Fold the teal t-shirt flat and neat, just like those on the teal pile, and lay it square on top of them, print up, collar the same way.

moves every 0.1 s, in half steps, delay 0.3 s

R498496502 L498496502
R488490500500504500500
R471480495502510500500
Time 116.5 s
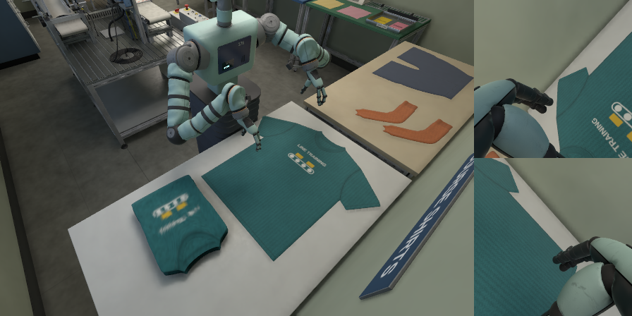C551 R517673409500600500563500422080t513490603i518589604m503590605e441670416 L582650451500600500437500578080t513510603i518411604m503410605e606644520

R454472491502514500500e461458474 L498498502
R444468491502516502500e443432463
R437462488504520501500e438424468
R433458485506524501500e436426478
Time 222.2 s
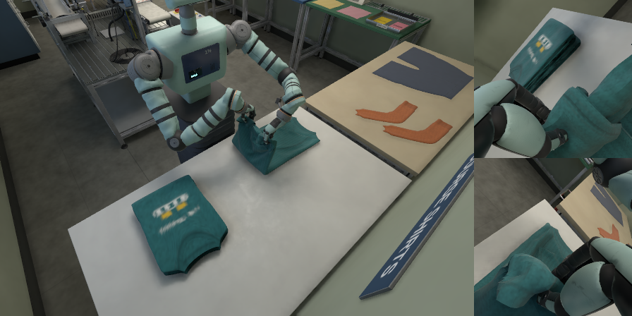C551 R518685454500600500578500563005t512533603i514551604m504551604e441677414 L541685424500600500578500563001t513463602i513449605m503450605e565659505

B500546499
B500536500
B500523500
hold
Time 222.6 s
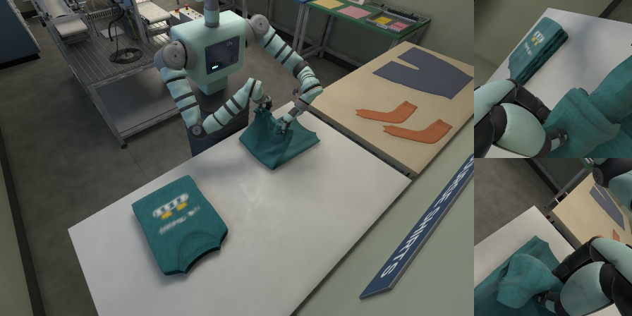C551 R536685469500600499578501562005t512533603i514551604m504551604e460677430 L559685438500600500578500563001t513463602i513449605m503450605e585659520

hold
B500500500
hold
R512504512496500503500e513490496 L512504510498500502500
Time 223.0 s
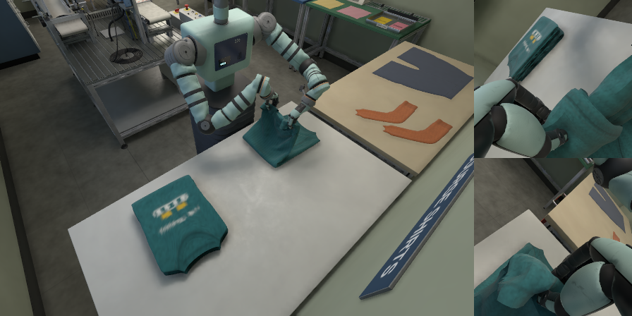C551 R544685476500600499578501562005t512533603i514551604m504551604e468678437 L568685445500600500578500562001t513463602i513449605m503450605e593659526

R523514516495500507500e520480487 L523514514497500505500
R527520514493500509500e528472483 L527520516495500505500
R527522514493502509500e532468487 L525524514495500505500
R527524516491502510500e537468492 L525526514495502507500
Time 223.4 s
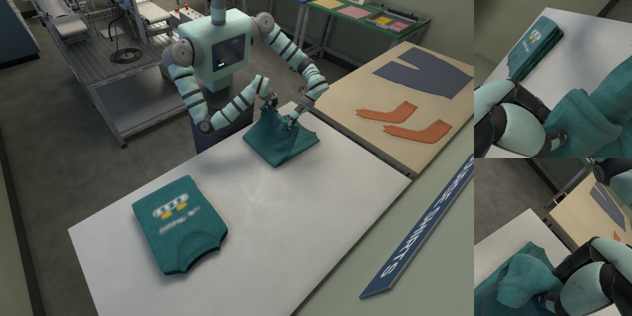C551 R544685475499600499578501562005t512533603i514551604m504551604e469677436 L567685444500600500578500562001t513463602i513449605m503450605e593660527

R529528515491502510500e542468497 L529528517495502507500
R529534517492502512500i503481492e542476509 L532534519495500507500
R530536521490500512500m500491496 L532536521495500507500
R532536523490500512500t504526486 L530536523493500507500
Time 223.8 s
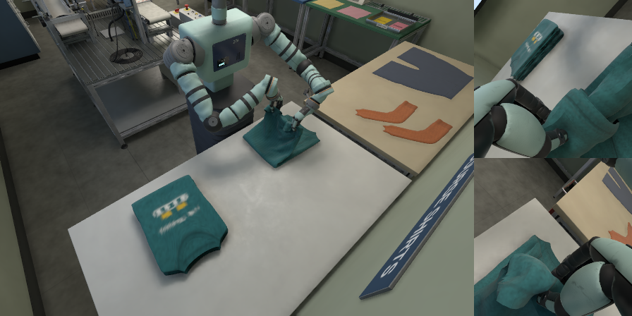C551 R551692479490599492578513561005t512533603i514550604m504551604e477670434 L574692448494600496579508561001t513463602i513449605m503450605e593664532

R530536523490502512500 L528538522493502507500m501510495
R528536522490502512500t503527486m501491496 L528538520495502505500
R526536520490500512500 L526536520495500505500
R523534518491500510500e539476530 L523532518495500507500
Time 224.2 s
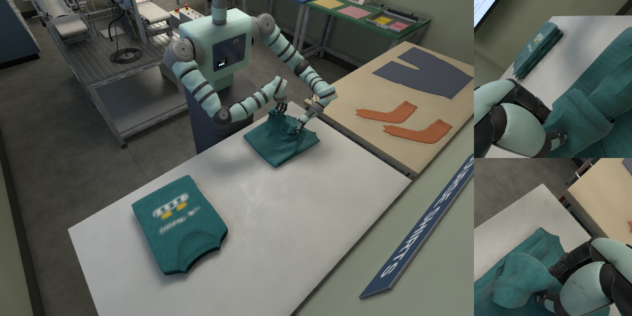C551 R558701483480597485577525559005t513532603i517550605m503550604e487666438 L581701453487599491578515561001t513463602i513449605m503450605e591668538

R521532517491502508500i499481492e540468524 L521532517495502507500
R518528513491502508500e537470526 L518528513495502505500
R516524512493500507500e533472527 L514524512496500503500
R510514509497500505500t503529485m500491496e521480519 L508516509498500502500
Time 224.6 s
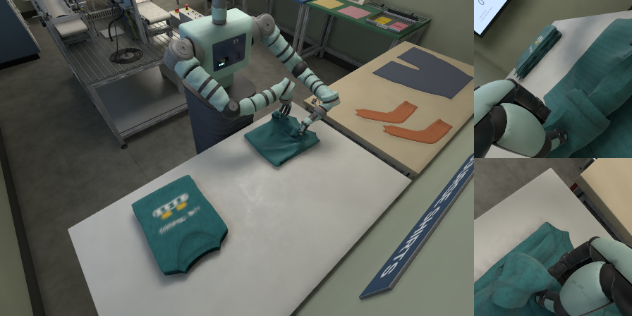C551 R564709487472594479574535557005t514532603i517549604m504550604e496662447 L587708456483598488578521559001t513463602i513449605m503450605e589671541

hold
L498496500
Ri497481491m500490496
hold
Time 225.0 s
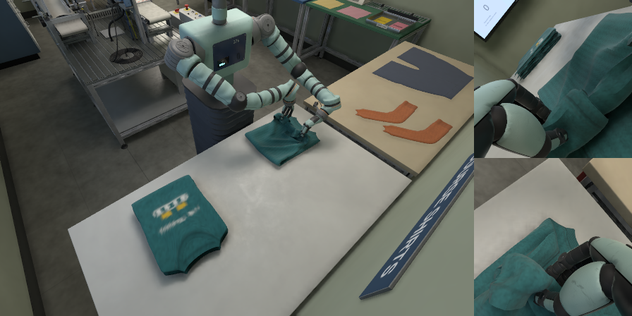C551 R567714489466590474572543554005t514531604i519548605m504549604e503656452 L590714459479597485577526558001t513463602i513449605m503450605e588673541

hold
Rt502530484
hold
hold
hold
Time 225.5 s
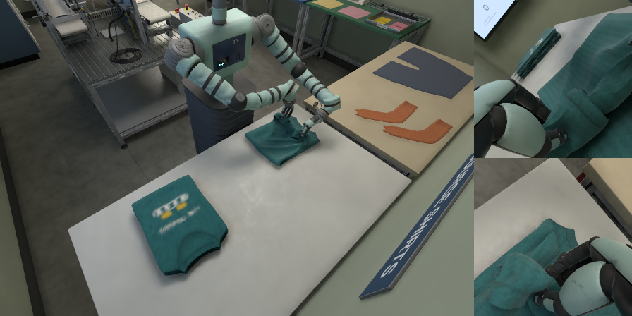C551 R567714489466591475573542554004t515531604i520548605m505549604e503656452 L591714459479597485577526558001t513463602i513449605m503450605e588673541

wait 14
R498508502 L500508500
R498520502e503500508 L500520498
R496522503e505496505 L500522498
R496518501e505496505 L498518500
R498512500e505496503 L498512500
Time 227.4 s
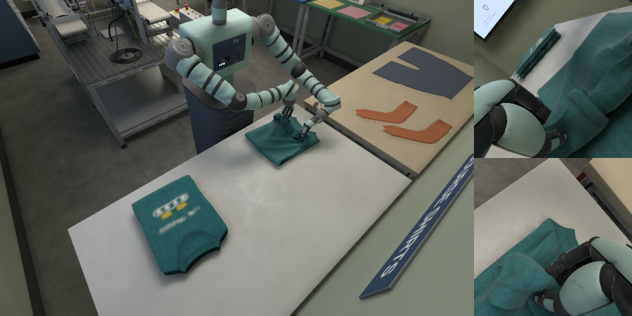C551 R567715489466591475573542554004t515531604i520548605m505549604e503656452 L591715459479597485577526558001t513463602i513449605m503450605e587673541

R498506500e504494501 L498506500
Rt501523490i497487494m499494497e504492499 Lt502484492i503517493m501507497
Rt499508497i498496498m499499499 Lt500498499i503508497m501502499
Rt498497500i498503500m499503501 Lt499509502i503500500m500498500
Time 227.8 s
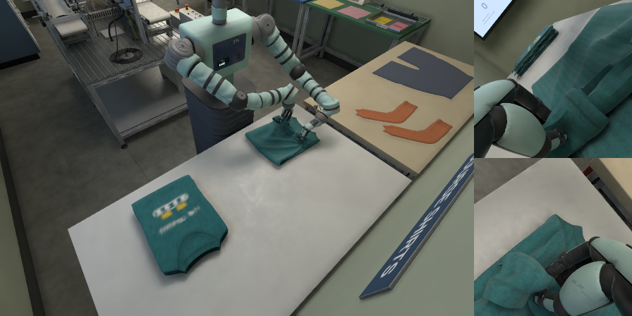C551 R567720490466590474573543554004t515531604i520548605m505549604e503656453 L591720458479597485577526558001t513463602i513449605m503450605e586674539

Rt499495501i500504501m499503501 Lt499511502i503499500m500498500
Rt499496500m500503500 Lt498510502
Rt499496500i500503500m500503500 Lt499508501i502497500m500498500
Rt499492500i500507500m500507500e506490499 Lt499508500i501494500m500494500
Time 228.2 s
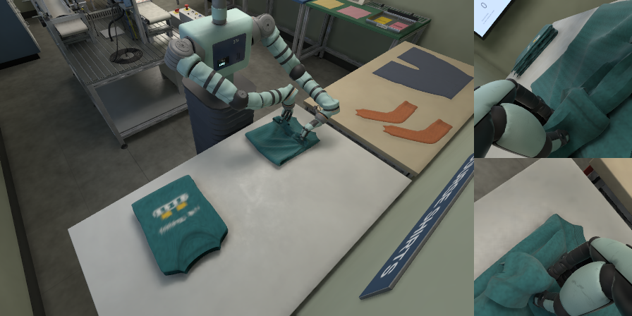C551 R568721490466591475573542554008t514530604i518550605m504550605e504655453 L591721458479597485577526558004t514466603i516449605m504449605e586674539

Rt499496499i500504499m500502500 Lt500501500i500497500m500498500
R498494500t500494500i500506500m500505500e508486499 L498494502t500504500i499493500m500494500
R501494504t500495500i500505500m500505500e508484501 L501494504t500505500i499493500m500493500
R510494511503500493500e509486505 L510494511501500496500
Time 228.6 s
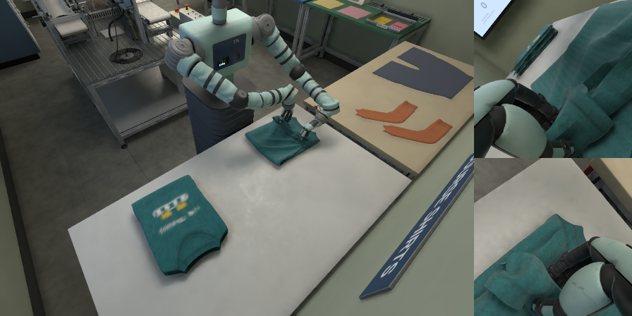C551 R568721490466591475573542554017t513524605i518554605m504554605e504654452 L591721458479597485577526558016t512476605i518447605m503447605e586674539

R517496515508500488500e507486503 L517496515505500493500i500497500m500496500
R519496517510500486500e507488503 L519496519505500493500
R519496517510500486500e503498506 L521498517505500493500
R519496517510500486500t501500500e499508506 L521498517507500491500
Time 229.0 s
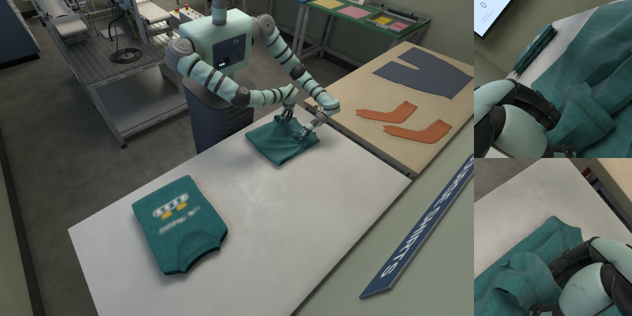C551 R569720491468591475573541554031t512517605i518561605m503561605e506651452 L592720459480597485578525558031t512482605i517439605m503439605e587674540

R519498515510500486500 L521496517507500491500
R519498515510500486500 L519496517507500491500
R519498517510500486500e504502510 L521496519507500491500
R519498519510500486500e506494509 L521496519505500493500
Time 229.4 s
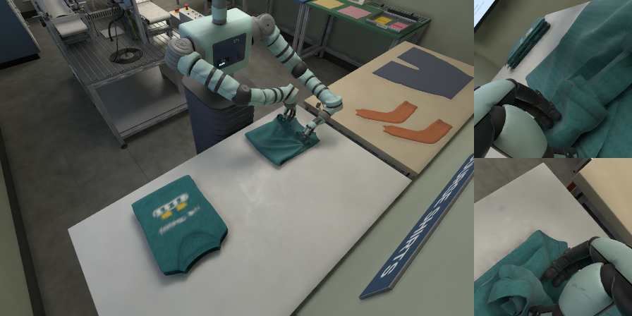C551 R574720495477596482577529557033t512516605i518562605m503562605e507650453 L598720464486598490579518559033t512484605i518438605m503437605e589672542

R519496517510500486500 L519498519505500493500
R519496517510500486500 L521498517507500491500
R519498517510500486500 L521496517507500491500
R519498517510500486500 L519496517505500493500
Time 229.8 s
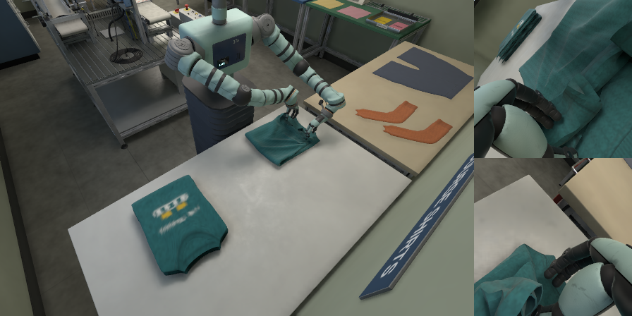C551 R579721499486599490579517559033t513516605i518562605m503562605e507650455 L603720468492599494580510560033t512484605i518438605m503437605e591670544

R519496515508500487500 L519496517505500493500
R516490513505500491500 L517488515
R512482512 L514478514502500498500
R508470509e512476502 L510468511
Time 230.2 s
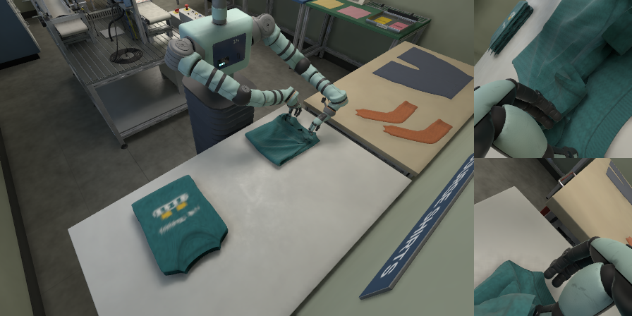C551 R584721502495600496580506560033t513516605i518562605m503562605e507653458 L608721471497600498580504560033t512484605i518438605m503437605e592668545

R503460506e514464489 L505460507
R496454501e509464478 L498454500
R489454496 L491454495
R489470496 L491470495
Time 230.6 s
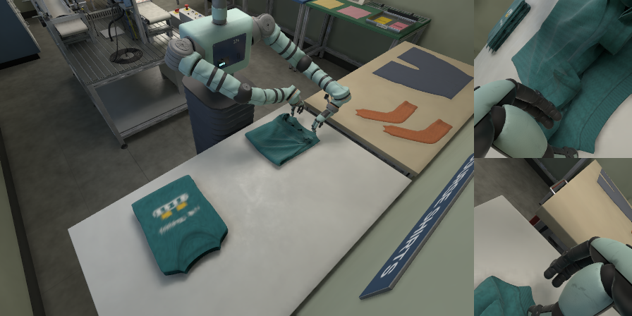C551 R589717506500600500580500560033t513516605i518562605m503562605e508651460 L612717475500600500580500560033t512484605i518438605m503437605e595666547

R494488499 L496488499
hold
hold
R496496501t500501500i500499500m500499500 L496496501t501499500
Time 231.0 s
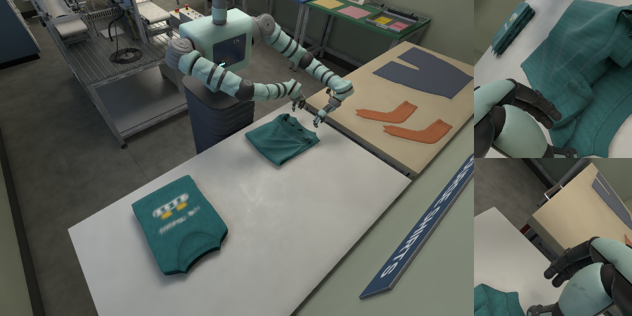C551 R588710505500600499580500560033t513516605i518562605m503562605e509644455 L612709474500600500580500560033t512484605i518438605m503437605e597663549

R487494492502500498500 L485494492502500498500i500501500m500502500
R475492482503500495500t500503500i500498500m500498500 L471492485503500495500t500497500i500502500m500503500
R465490475503500495500t500506499i500497499 L462490478503500495500t500495499m500501500
R461490470505500495500t500502500i500498500m500498500 L457490475503500493500t501489498i500506499m500502499
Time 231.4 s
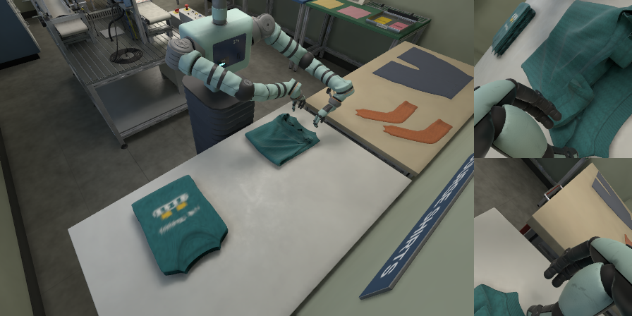C551 R588709505500600500580500560033t513516605i518562605m503562605e509644454 L612709474500600500580500560033t512483605i518438605m503437605e597663549

R456492465505500493500t500505499i500497499m500498499 L451492472505500493500t500499500i500501500m500501500
R451494464507500493500t501511498i500493499m500496499 L446494468505500493500t501493498i500505499m500503499
R449498462507500493500t500499500i500499500m500499500 L444498467507500491500t499502501i500500501m500501501
R449504460507500493500t500506499i500496500m500497500 L443504465507500491500t500499500i500501500
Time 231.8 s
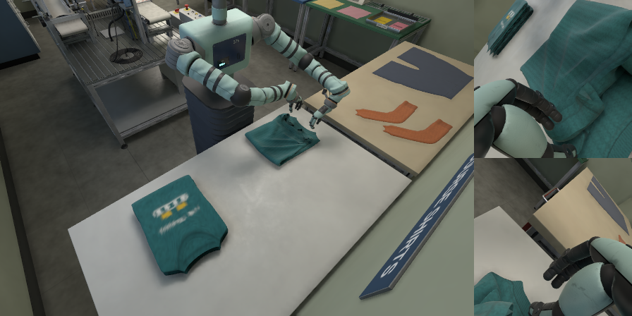C551 R582708500504600502580496560027t513520604i518559605m503560605e505644444 L605707470504600503580495560026t513478604i518440605m503439605e596663547

R449512462507498493500t499497501i500501501m500499501 L445510465505500493500t500491498i500506499m500503500
R454518465507498493500t500503500i500499500m500499500 L448516468505500493500t500499501i500503500m500504500
R461524472505500493500t501512497i499493498m500496499 L457522473505500493500t500496499i500503499m500503499e476518467
R468528479505500493500t500501501i500497500m500496500 L466528479505500493500t501491497i500507498m500505498
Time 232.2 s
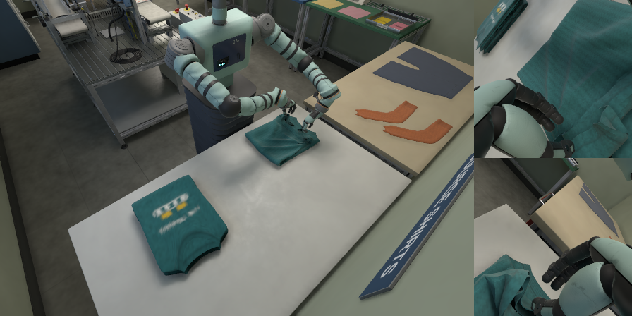C551 R572708491510599507580488559020t513524604i518556605m503558605e494647430 L593708462510599508579487560021t513476604i517443605m503441605e595664541

R480528487503500495500t500504499i500497499m500497499 L476530488503500493500t500502500i500499500m500501500
R489528494503500495500t499494502i500503502m500500501 L487528494501500496500t500495499i500503500m500502500
R493528497t500503499i500499500m500499500 L494526499502500498500t499507503i500497502m500500502
R498526498t501510497i500494498m500496499 L496526501t500499500i500501500m500501500
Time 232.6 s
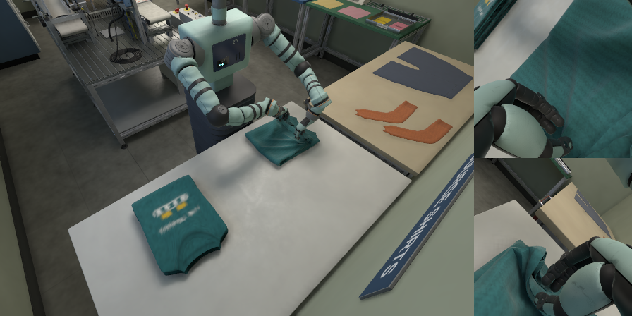C551 R564713485515598511579481559010t513530603i517552604m503555605e483653424 L585713456515598512579481559013t513472603i517447604m503445605e590668534

R498522502t500497501i501500500m500499500 L498524502t501490497i500507498m500505499
R498520502i500502501 L498518502t500503501i500499501m500501500
R498514500 L498512500i500497501
R496510501 L498510500
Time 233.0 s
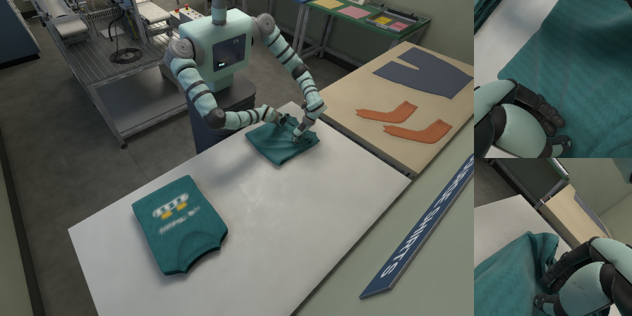C551 R562720483518597513578478558007t513532603i518550604m503552605e480657425 L583720455517598514578478559011t513471604i518448605m503447605e588670532

R496506501 L498506500
R498502500 L498502500m500499500
R498500500t499497500
Li500497501
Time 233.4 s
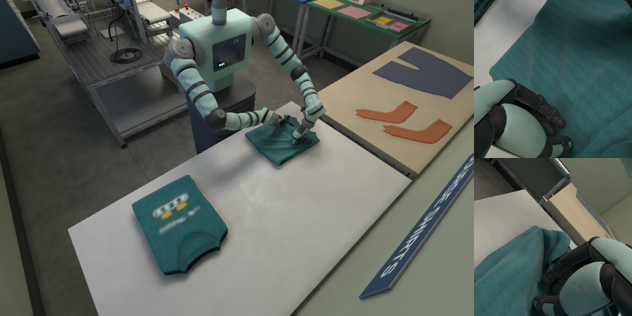C551 R562724483518598513578478558012t513527604i518552605m503552605e481658426 L583724455517598513578478558011t513472604i518449605m503448605e586671532

R498500500 Lm500498501
Rt499496501
Rt499495501i500501500m500501500 Li501496501
R498498502498500502500t499493501i500503500m500503500 L500500502498500502500t500503500i501493501m500495501
R501498504495500505500i500501500m500501500 L503500504497500505500t500501500i501495501m500497501
R503500504495500507500t500489501i500504500m500504500 L503498506495500505500t500505500i500490501m500492501
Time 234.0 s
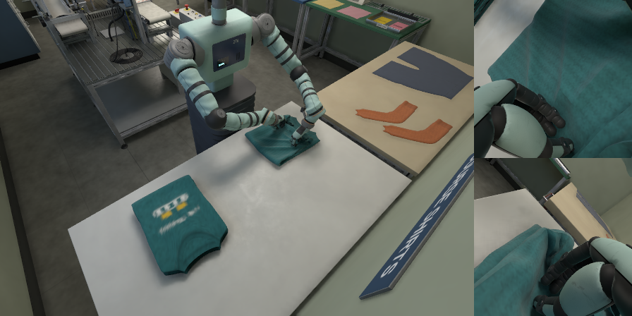C551 R562725483518598513578478558012t513527604i518552605m503552605e481659426 L583725455517598513578478559012t513474605i517449605m503448605e586671532

R503500504495500507500t500492501i500501500m500501500 L503500506495500505500t500501500i500493501m500494501
R503498504t500488500i500506500m500506500 L503500506497500505500t500505499i500489500m500491500
R503500504497500505500t500491500i500502500m500502500 L503500504499500504500t500502500i500492501
R503500504497500505500t500487500i500506500m500506500 L503500504499500504500t500506500i500489500m500491500
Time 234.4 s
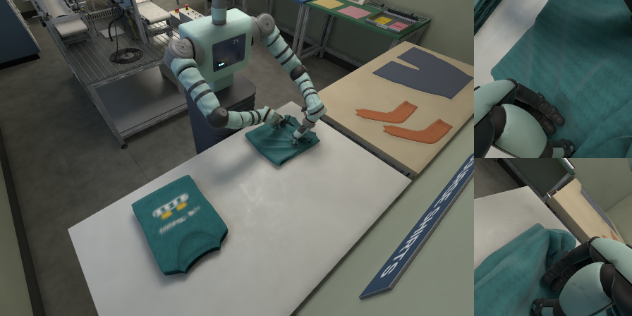C551 R563725484515598511579482559017t512524604i518554605m503554605e483658427 L583725455515598511579482559017t513475605i518446605m503445605e586672534

R503500504496500503500t501491501i500502500m500502500 L503500504496500503500t500502500i500492500m500494500
R501500504498500502500t501487500i500506500m500506500 L503500504498500502500t500507500i500488499m500490500
R501500504498500502500t501492500i500502500m500502500 L503500506498500502500t500503500i500493500m500495501
R501500504498500502500t501488499i500506500m500506500 L503500504498500502500t500508500i500489499m500491500
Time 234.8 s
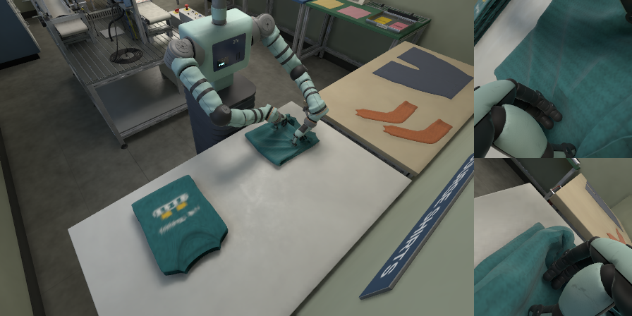C551 R564725485511599508579487559031t512516604i518560605m503560605e486656429 L585725456511599508579487559030t512480605i518438605m504437605e587672535

R503500504498500502500t501493500i500503500m500503500 L501500504t500503500i500493500m500496501
Rt501490500i500507500m500507500 L501500504500500502500t500507500i500490500m500492500
R501498504498500500500t501493500i500504500m500504500 L503500504498500502500t500503500i500494500m500496500
R503498504t500491499i500506500m500506500 L503500506t500507500i500491500m501493500
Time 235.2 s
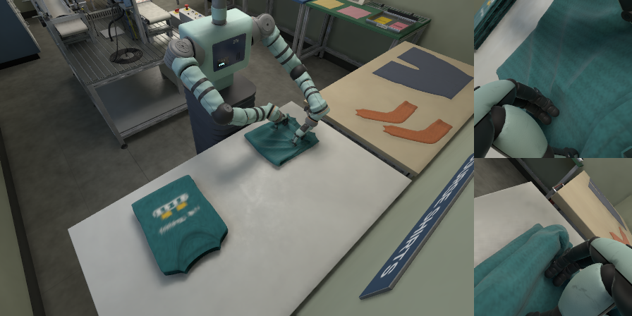C551 R565725486509599506580489560044t513508604i518564605m503564605e488655430 L586725457508599507580489560043t512486604i518430605m503430605e587672536

R503500504498500500500t500494499i500503500m500503500 L503500506t500503500i500495500m501497501
R501500504498500502500t500492499i500506500m500505500 L503500504500500500500t500506500i500493499m500494500
R500500502t500495500i500503500 L503500504t500503500i500496500m500497501
R501498504t501493500i500506500m500506500 L503500506500500500500t500506500i500493499m500494500
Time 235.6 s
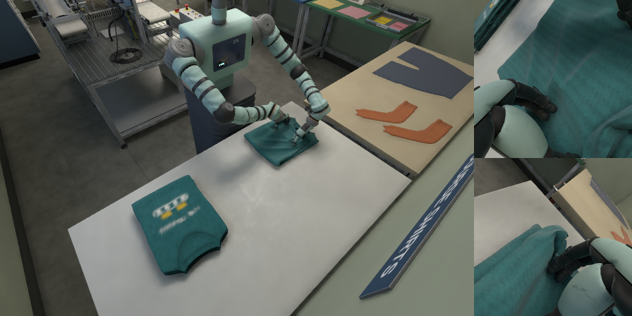C551 R566725486508600505580491560054t513502604i518569605m503569605e489655431 L586725458507600505580491560052t512490604i518424605m504425604e587673537

R503498504500500500500t501497500i500503500m500503500 Lt500503500i500497500m500497501
R503498504t501495500i500506500m500505500 L501500504500500500500t500506500i500494499m500495500
R501498504500500500500t500497500i500503500m500503500 L503500504t500503500i500497500m500498500
R501498504t500495500i500505500m500506500 L503500506500500500500t500506500i500494500m500494500
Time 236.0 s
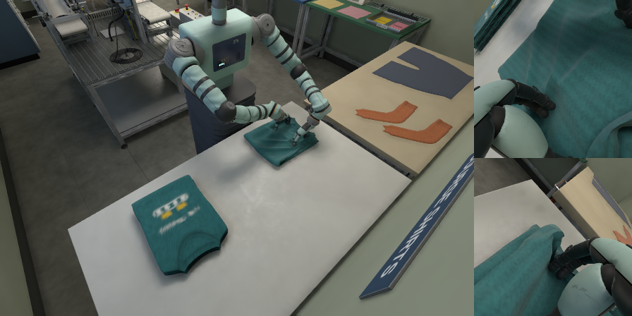C551 R567725487506600505580492560064t513497604i518574605m503574605e491654432 L588725459506600505580492560063t512495605i518419605m504420605e587673538

R503498504498500500500t500498500i500502500m500503500 L503500506t500503500i501498500m500497500
R503498504t501495499i500505500m500506500 L503500504500500500500t501506500i501496499m500495500
R501498504t501497499i500503500m500503500 L503500504t501503500i501499500m500497500
R501498504500500500500t500495498i500505499m500506500 L503500506500500500500t500505499i500496499m500494500
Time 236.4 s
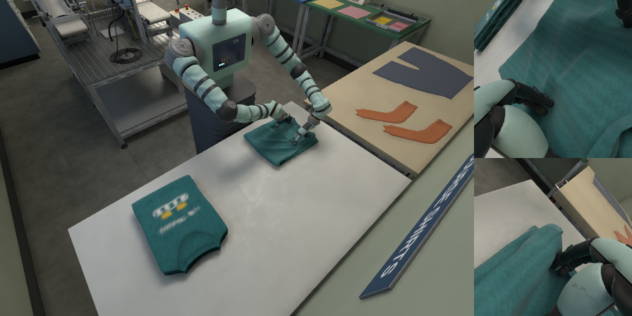C551 R568725488506600504580493560073t513493604i518579606m503579605e492654433 L588725459506600504580493560072t512500605i518414605m504416605e587673539

R503498504t500498499m500501500 Lt500502500i500499500m500497501
R503498504t500495498i500506498m500505500 L501500504t500505499i500497499m500494500
R503498504500500500500 L503498506
Rt501498499 L503498504502500500500i500499499
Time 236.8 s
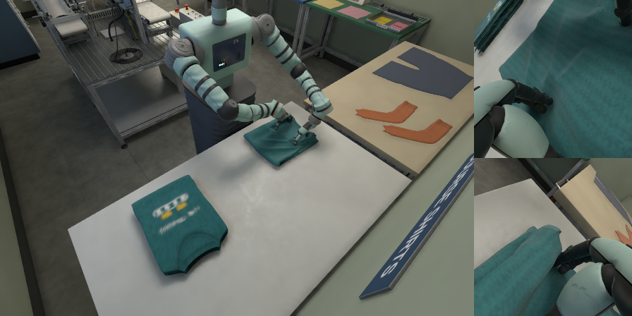C551 R569725489505600503580494560080t513489603i518585605m503586605e493654434 L590725460505600503580494560080t513506604i518409604m504410605e588673540

Rt501501500i500501500 Lm500498500
R498494502497500505500t500503501 L498496500497500505500i500502501m500500501
R498490502492500512500t502504501 L498492502491500510500i500502501m500501500
R501488504488500514500t502504501 L503490506488500514500i500503501m500502500
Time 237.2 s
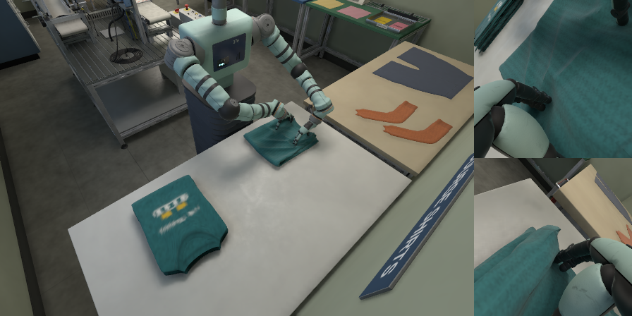C551 R570725489505600503580494560080t513485601i518590604m503589605e494654436 L590725461504600503580495560080t513510603i518408603m504406605e588672540

R505486505487500516500t502502501 L505486507489500518500i500502501m500502500
R510486512488500516500t500500501 L510486511488500516500m500502500
R519488517490500514500e530494544 L519488515490500512500m500502500
R522488521491500510500e524504547 L524490520493500509500
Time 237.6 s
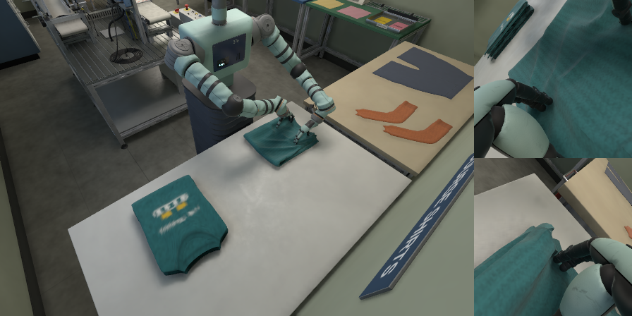C551 R570723490496600496580505560080t515490602i518590604m503589605e498650438 L591724461495600496580506560080t513510603i518411604m504408605e588673542

R522488523495500505500t498500500 L522490521497500507500m500501500
R517482515500500498500 L517484517500500500500
R508472509505500491500 L508472511505500491500
R498460500510500486500 L498458500510500486500
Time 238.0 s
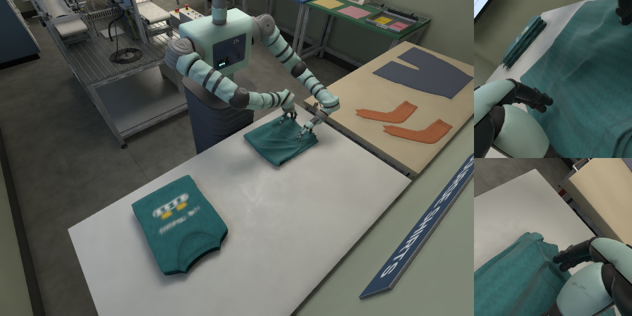C551 R575721493486598490579517559080t514489603i518590604m503589605e504648446 L595722465486599490579517559080t513510603i518411604m504410605e588673544

R491450493512500484500 L489448494512500484500
R484448490512500486500 L482448489512500486500
R478454489510500488500 L480454487510500488500
R482468491507500491500 L486468490505500493500
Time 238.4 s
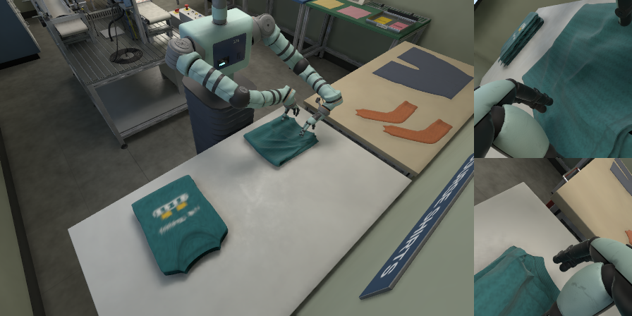C551 R577715495493600494580509560080t513489603i518590604m503589605e504647445 L597715466493600494579509560080t513510603i518411604m504410605e591670547

R491486495 L493484497502500498500
L496494501
hold
hold
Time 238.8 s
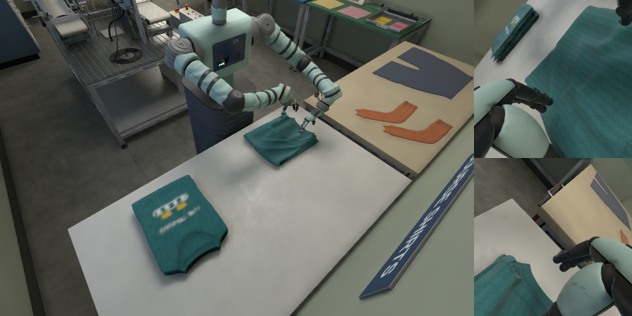C551 R574707493501600500580499560080t513489603i518590604m503589605e499644435 L594707464501600500580499560080t513510603i518411604m504410605e595665546

hold
hold
R496496499 L496496499
hold
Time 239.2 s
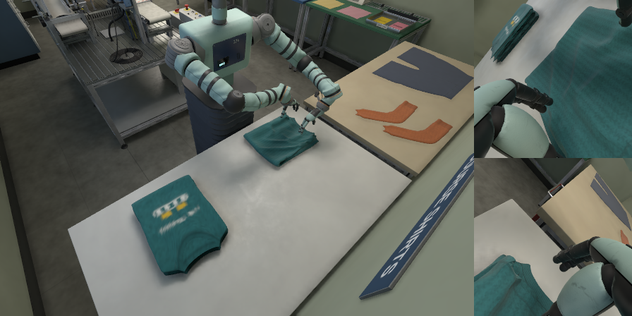C551 R574707493501600500580499560080t513489603i518590604m503589605e499644435 L594707464500600501580499560080t513510603i518411604m504410605e595665545

R496498501
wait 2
R485494494502500498500t500501500i500499500m500499500 L487494492502500498500t500499500i500501500m500501500
R473492486503500495500t500502501i500498501m500498500 L477492482503500495500i500502500m500502500
R464492480505500493500t500504501i500495501 L467490475505500493500i500502500m500502500
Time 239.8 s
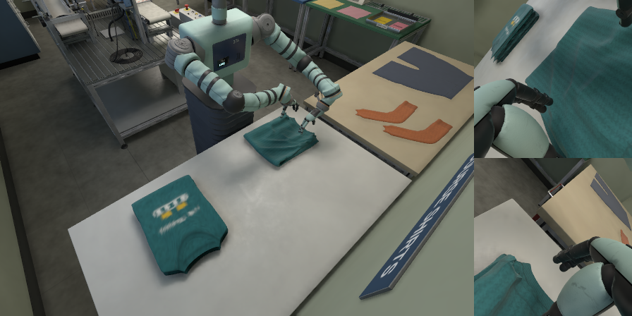C551 R574707493501600500580499560080t513489603i518590604m503589605e499644435 L594707464500600501580499560080t513510603i518411604m504410605e595665545

R458492477507500493500t500502501i500498501m500498500 L463490472507500491500t500499500i500501500m500503500
R451492474507500491500 L460490466506500489500t500499501i500501501
R449492474509500490500t500501500i500500501m500498500 L456492465506500489500t500498501i500501501m500502500
R444494471509500490500 L453492463508500488500e485498448
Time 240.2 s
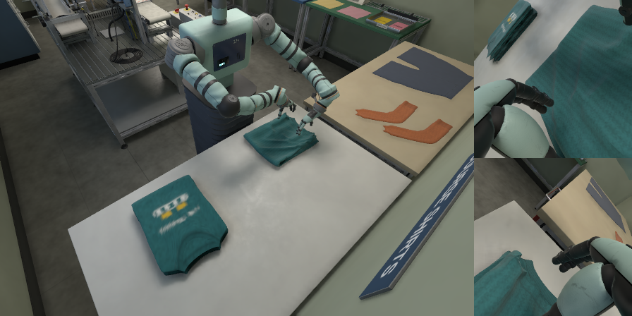C551 R568706489505600503580494560080t513492604i518586605m503588605e494645430 L589706460504600504580494560080t513509603i518413604m504412605e594665542

R440494469508500488500t500502500i500498500m500498500 L450494458510500488500t500498500i500503500m500502500
R436496468510498488500 L448494454510500488500t500498500i500502500
R434498466510498488500t500502500i500499500m500498500 L445494452508500487500t500498500m500502500
R434500466510500486500 L443498453508500487500i500501500
